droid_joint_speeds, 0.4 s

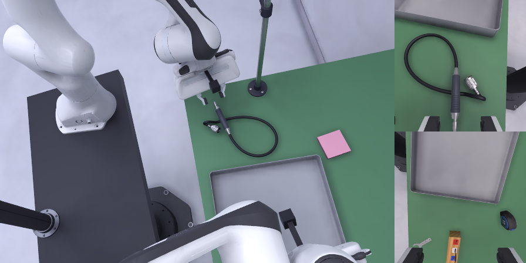R joints -8 -17 12 146 10 47 85, 497 -322 281, 7 7 -100, 100 2 7, 80. L joints -54 18 69 151 68 21 44, 457 199 111, 7 -63 -78, -99 -11 0, 44. Camera 367 -294 1008, 1 40 -91, 96 -27 -11

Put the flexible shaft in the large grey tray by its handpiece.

[0.00, 0.00, 0.00, 0.00, 0.00, 0.00, 0.00, 0.00, 0.04, 0.37, -0.22, -0.10, -0.07, -0.11, -0.25, 0.45]
